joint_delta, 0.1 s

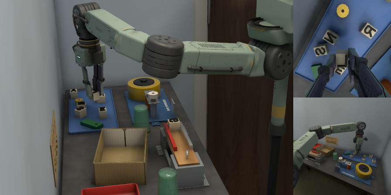R joints -21 100 83 91 79 97 -9, 712 -237 81, 0 0 -100, -89 -45 0, 23. Torso joints 587. Base. Camera 881 1225 649, -21 -90 -38, -97 24 -4

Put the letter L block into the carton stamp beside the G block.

R502508493494493508502490 B500500500
